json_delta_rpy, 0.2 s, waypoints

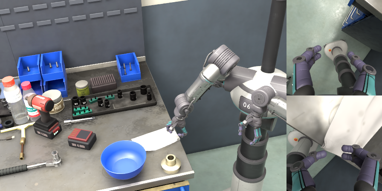R 269 -258 29, 1 -23 -97, 6 -97 23, 23, tips 0 -18 84, 8 16 84, -8 16 85. L 260 30 132, 22 -13 -97, -35 -94 5, 45, tips 0 29 96, 8 -27 97, -8 -28 97. Camera 1176 256 985, -66 -48 -58, -55 83 -7

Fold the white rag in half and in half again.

{"right": {"position": {"x": 24.8, "y": -19.6, "z": 50.0}, "rotation": {"roll": 12.8, "pitch": 0.8, "yaw": -14.2}, "thumb": {"thumb_x": 0.0, "thumb_y": 0.1, "thumb_z": 0.0}, "index": {"index_x": 0.0, "index_y": 0.4, "index_z": -0.1}, "middle": {"middle_x": 0.0, "middle_y": -0.1, "middle_z": -0.2}}, "left": {"position": {"x": 0.4, "y": -0.2, "z": -0.1}, "rotation": {"roll": -0.1, "pitch": -0.4, "yaw": -0.4}, "grip": 0.55, "thumb": {"thumb_x": 0.0, "thumb_y": 0.3, "thumb_z": 0.9}, "index": {"index_x": 0.0, "index_y": -0.3, "index_z": 0.0}, "middle": {"middle_x": 0.0, "middle_y": -0.3, "middle_z": 0.0}}}
